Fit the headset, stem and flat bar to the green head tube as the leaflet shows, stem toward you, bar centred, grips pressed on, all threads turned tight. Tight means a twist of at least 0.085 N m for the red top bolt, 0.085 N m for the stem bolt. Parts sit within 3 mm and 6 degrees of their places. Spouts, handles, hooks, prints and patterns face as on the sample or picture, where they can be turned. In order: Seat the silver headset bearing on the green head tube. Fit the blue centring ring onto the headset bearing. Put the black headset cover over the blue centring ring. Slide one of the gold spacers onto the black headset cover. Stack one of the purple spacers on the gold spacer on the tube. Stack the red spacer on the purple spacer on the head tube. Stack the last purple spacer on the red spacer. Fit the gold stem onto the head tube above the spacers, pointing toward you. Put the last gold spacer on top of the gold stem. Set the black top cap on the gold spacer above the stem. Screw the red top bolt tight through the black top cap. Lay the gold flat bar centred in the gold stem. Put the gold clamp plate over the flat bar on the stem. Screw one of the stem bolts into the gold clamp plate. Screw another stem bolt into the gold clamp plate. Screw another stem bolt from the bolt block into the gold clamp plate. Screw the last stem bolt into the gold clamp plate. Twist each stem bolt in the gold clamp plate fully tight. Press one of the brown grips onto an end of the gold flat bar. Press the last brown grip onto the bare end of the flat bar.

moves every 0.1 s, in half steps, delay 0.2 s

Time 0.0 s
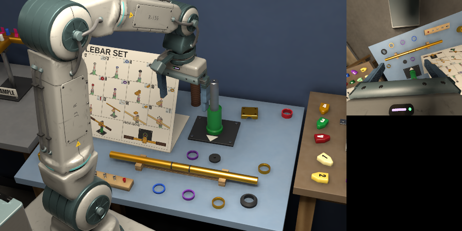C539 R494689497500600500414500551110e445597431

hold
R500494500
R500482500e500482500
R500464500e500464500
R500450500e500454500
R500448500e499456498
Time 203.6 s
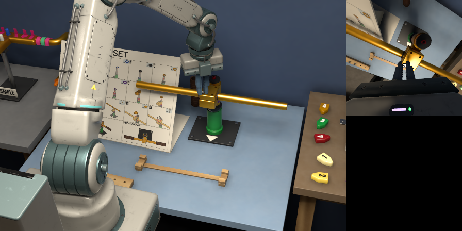C539 R507717543499600500600501502009e453607495

R499500498500592500500
R500498500500548500500
hold
hold
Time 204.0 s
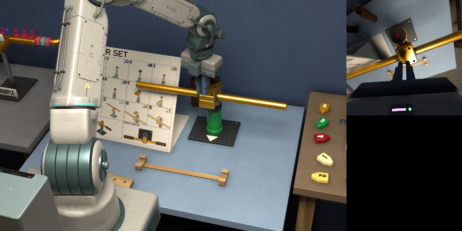C539 R506717543500600500579500439009e448609498

hold
hold
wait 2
R499496498
hold
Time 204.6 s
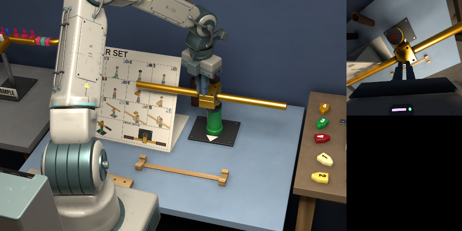C539 R506717543500600500575500434008e447610498

hold
hold
R500498500498500501510
R500498500498500501509
hold
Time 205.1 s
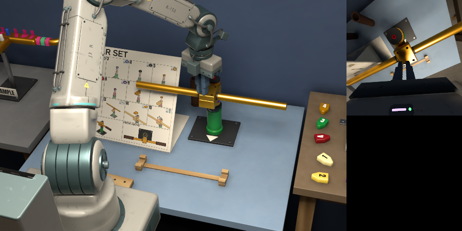C539 R506717543500600500575500434008e447609498

hold
hold
hold
hold
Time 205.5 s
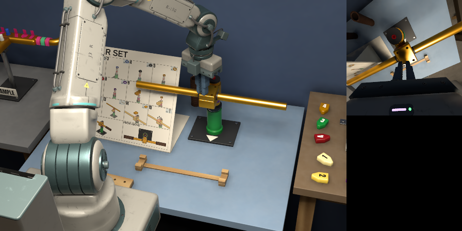C539 R506717543500600500575500434016e448610498

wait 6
R499502498
hold
R500500500
hold
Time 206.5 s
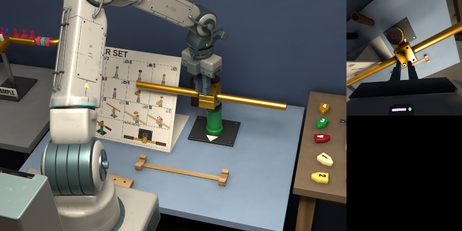C539 R506717543500600500575500434017e447610498

R500496500
R499484498
R497470497502498499500
R482470491502486499500
R463484483500472500500
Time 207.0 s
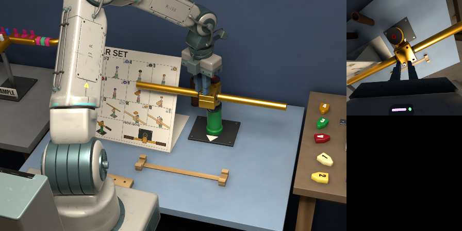C539 R506716543500600499575500434017e447609498

R440506472498454501500
R422522463500440500500
R412534458500432500500
R407538457500430500503
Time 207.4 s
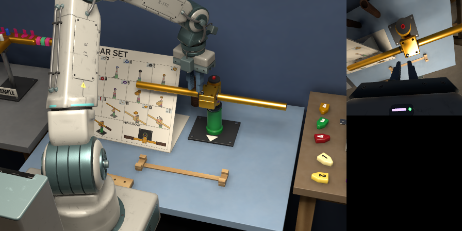C539 R497713538500600500589500454017e443602490

R407544457500430500500
R409546457500430500500
R409548457500430500500
R410550459500430500500
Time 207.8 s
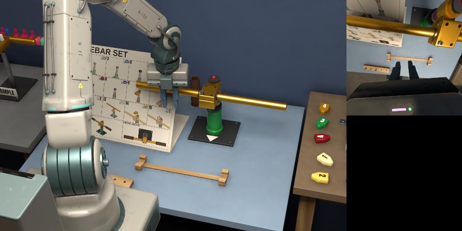C539 R481720531500600500600500497020e440597485

R410552459498430501500
R410552459498432501500
R410554459500432500503
R412556458500432500500
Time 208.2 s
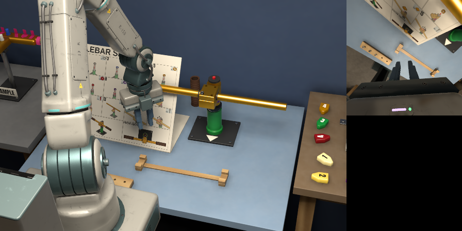C539 R460732520500600500586500551020e437596483

R414558459500436500500
R420558464500440500500
R430560469500446500500
R443560475501456502500
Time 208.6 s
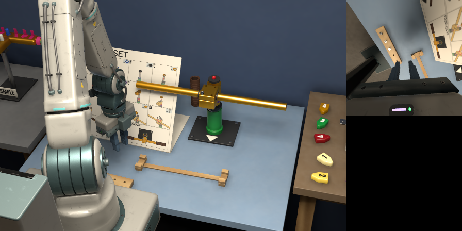C539 R444742513501600500557500582023e435599487

R465554484499474503500
R487542492
R497522499500498500500
hold
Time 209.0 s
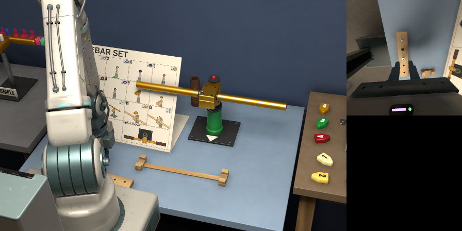C539 R432754507500600500529500596023e433608497

hold
R502500499
R502502499
R500512500
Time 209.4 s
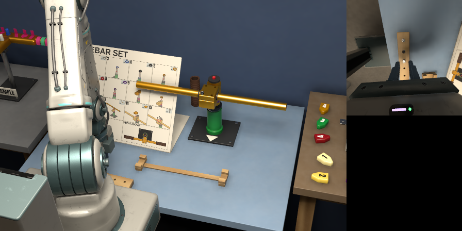C539 R431757507500600500528500596023e433610499

R500522500
R500526500
R500520500
R500512500
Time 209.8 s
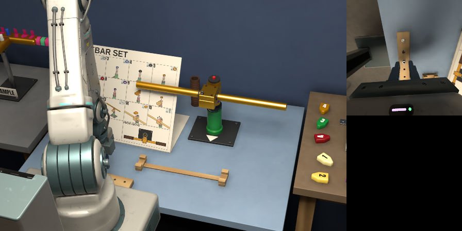C539 R432759507500600500529500596023e433612501

hold
hold
hold
hold
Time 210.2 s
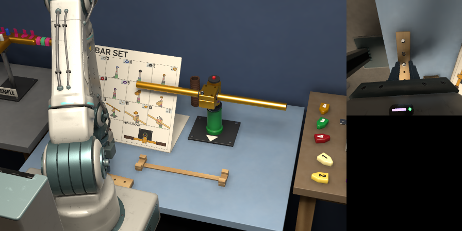C539 R432762507500600500529500596023e434615503

R499500498500500500476
hold
hold
hold
hold
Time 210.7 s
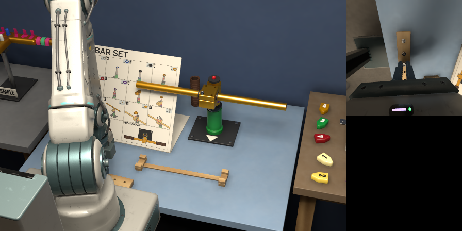C539 R431762507500600500529500596009e434615503

hold
R500482500
R502462499500498500500
R507442502500492500500
R517428507500480500500
R535416518500460500500
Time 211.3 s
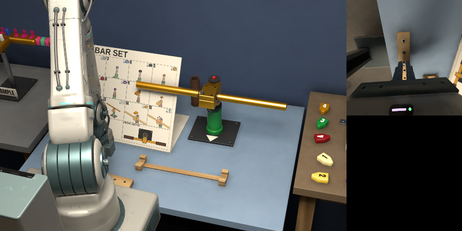C539 R432757507500600500527500596009e433609498

R551410525500440500500e538436426
R561416530499430498500e555446431
R563424531499428498500e557460438
R563436531497428499500e554472448
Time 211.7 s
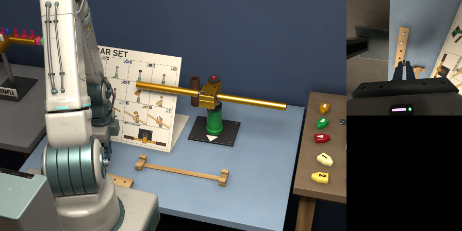C539 R439740511500600501495499600009e440596483

R563442531498428501500
R563448531500428500500
R561452532500428500500
R560458533500428500500
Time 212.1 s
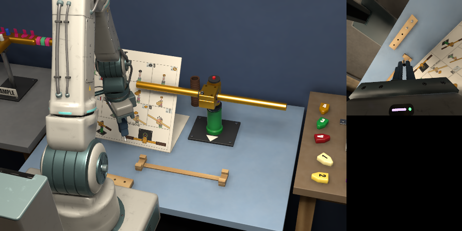C539 R453727518500600500446500584009e451591473

R561462532500428500500
R563464531500428500500
R561466530499426498500
R561468530499426498500
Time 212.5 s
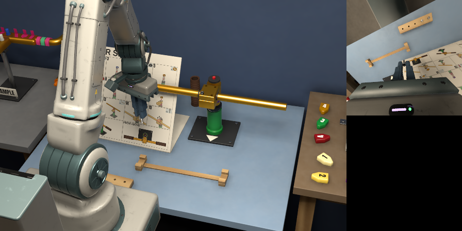C539 R464719523500600500415500552009e457590469

R561468532500428500500
R563470531500428500500
R561472530500426500500
R561474530500426500500
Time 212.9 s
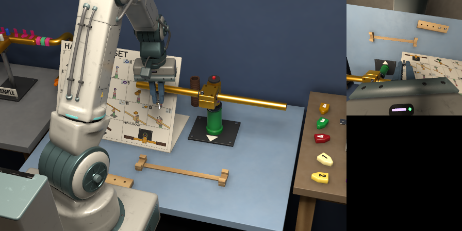C539 R478711531500600500400500496009e468592467

R561474532500428500500
R561476532500428500500
R561476532499428498500
R561478530499426498500e551526502
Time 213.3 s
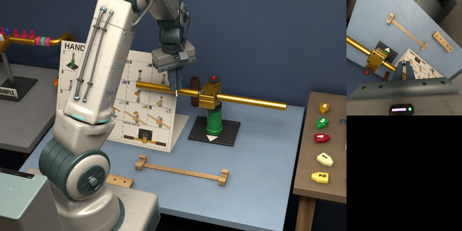C539 R489706536499600500412500452009e474595467

R561480530500426500500
R563484531500428500500
R559488531500430500500
R552498529500436500500
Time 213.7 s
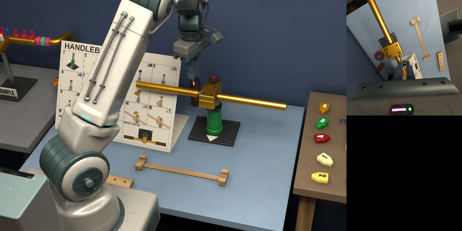C539 R502701543500600500448500414009e485600468

R546510523500446500500
R528524514500468500500
R510530505500486500500
R500520500
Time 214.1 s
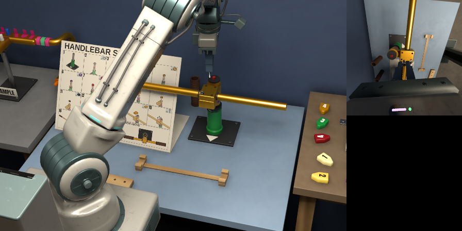C539 R513701549500600500491500400009e493608470

R498508501
hold
hold
R504512499
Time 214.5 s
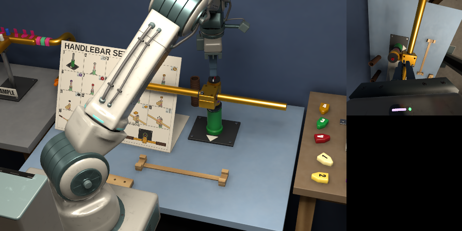C539 R515705550500600500497500400009e495610471

R508522497
R508528497
R504524499
R502520499
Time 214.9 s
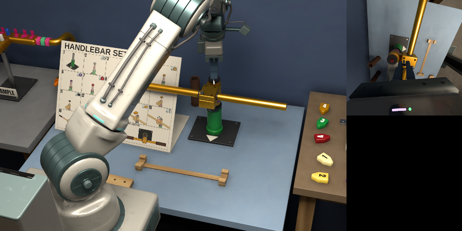C539 R516709549500600500497500400009e497612472

R500516500
R500510500
hold
hold
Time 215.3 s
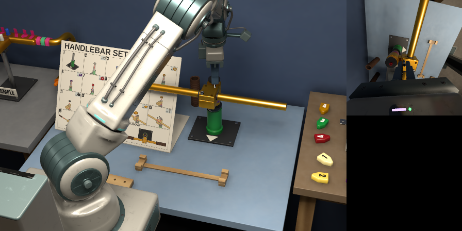C539 R516712549500600500497500400009e497613473

R498508501
R499518503
R499522503
R500520500
hold
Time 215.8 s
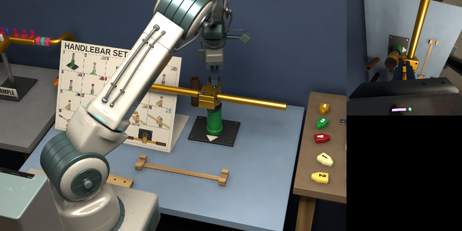C539 R516714550500600500497500400009e498614474

hold
R498502501500500500500
R498496501
R496502501
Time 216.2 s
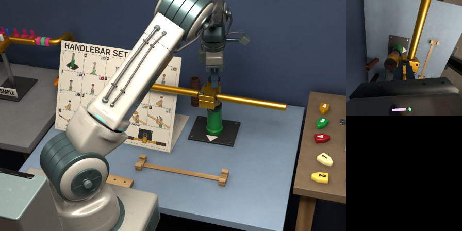C539 R516715549500600500497500400008e498614474

R498508501
hold
R498508501
hold
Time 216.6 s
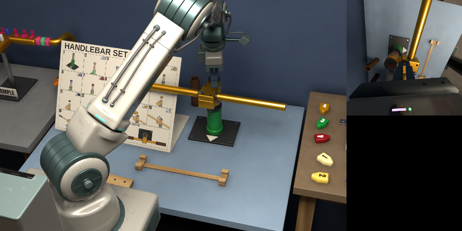C539 R515715550500600500497500400008e498614474

hold
R502502499
R504496499
R504502499
R504508499
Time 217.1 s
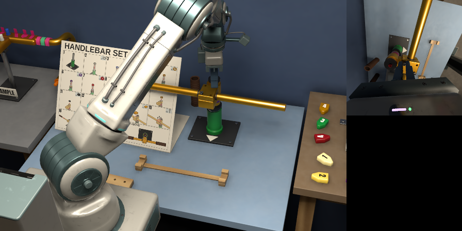C539 R515715550500600500497500400008e498614474

hold
hold
R499502498
R497496499
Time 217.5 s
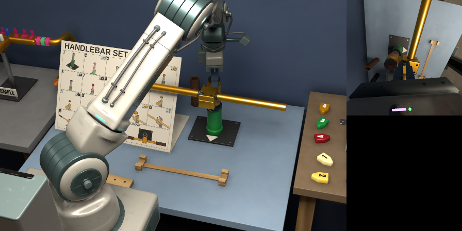C539 R516715549500600500497500400008e498614474

R497502497
R497508497
hold
hold
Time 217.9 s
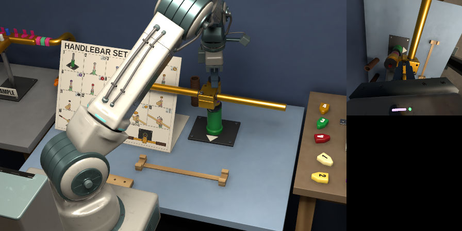C539 R515715549500600501497501400008e498614474

R500502500
R501496502
R501502502
R501508504
hold
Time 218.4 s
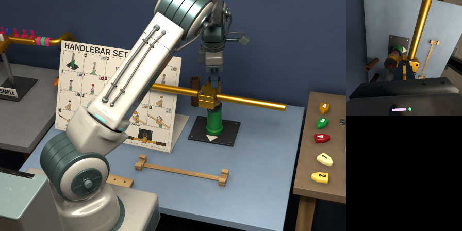C539 R515715550500600500497500400008e498614474

hold
R501502502
R500498500
R500502500
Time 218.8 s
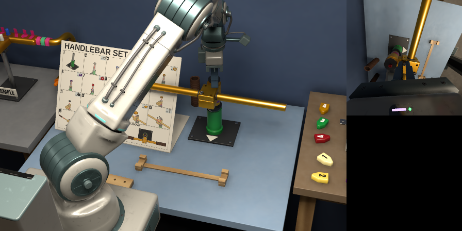C539 R516715550500600500497500400008e498614474

R500508500
hold
R500508500
hold
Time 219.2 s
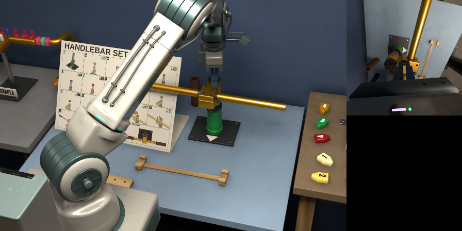C539 R516715549500600500497500400008e498614474

hold
R501502497
R501496497
R501502496
R501508496
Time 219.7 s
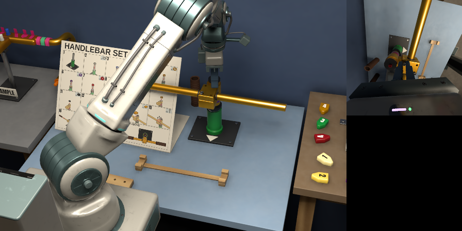C539 R516715549500600500497500400008e498614474

hold
R501508497
hold
hold
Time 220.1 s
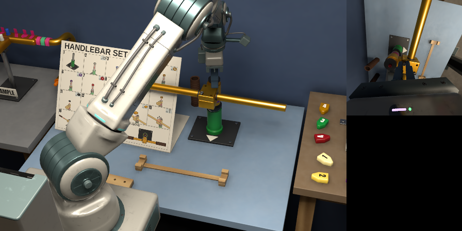C539 R516715549500600501497501400008e498614474

R502502499
R503496501
R503502501
R503508501
hold
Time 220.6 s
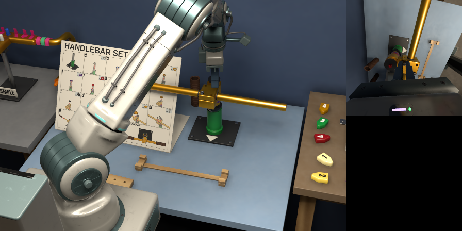C539 R516715550500600500497500400008e498614474

hold
R501502502
R501496502
R496496499
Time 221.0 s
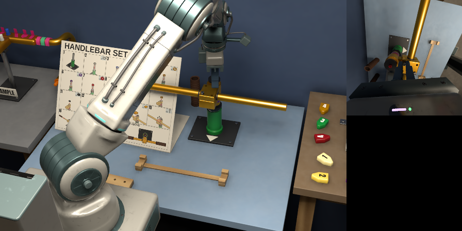C539 R516715549500600500497500400008e498614474

R493498498
R493504498
R495508497
hold
